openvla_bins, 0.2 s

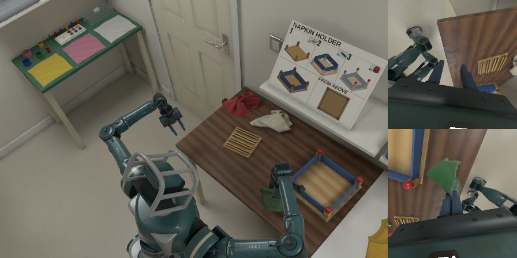R 372 291 1548, 13 60 79, -30 78 -55, 3. L -77 9 1884, 45 73 51, 85 -52 0, 40. Base. Camera 2369, -14 -61 -78

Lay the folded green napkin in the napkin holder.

135 135 121 131 144 149 0 128 128 128 128 128 128 92 128 128 128
